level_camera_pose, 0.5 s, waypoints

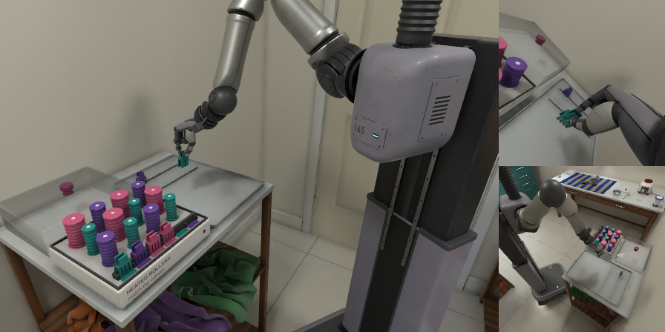R -180 367 816, -17 99 1, -83 -15 53, 3, tips 13 29 104, 13 51 105, 6 38 53, -9 36 47. Base. Camera 521, 0 45 89, 100 -1 0
R455592454483599501417485553003t500500500i500500500m500500500r500500500 B500500500

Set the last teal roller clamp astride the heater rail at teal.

R460589412480598495417486553000t501511497i502489496
